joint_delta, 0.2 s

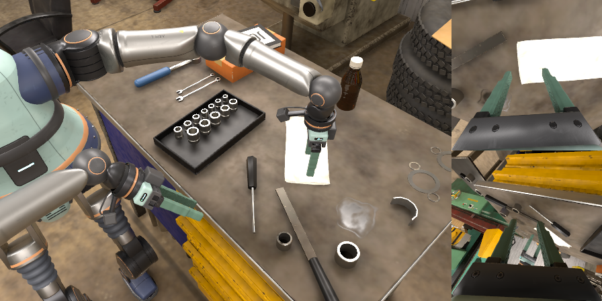R joints 87 -4 -95 92 -134 55 -149, 437 226 982, 47 58 -67, -88 30 -36, 40. L joints 94 59 -104 48 97 -85 33, 484 555 922, -3 2 -100, -69 72 4, 60. Torso joints 349. Camera 843 5 1651, -53 42 -73, 65 76 -4

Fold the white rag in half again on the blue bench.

L490498502495502508498500
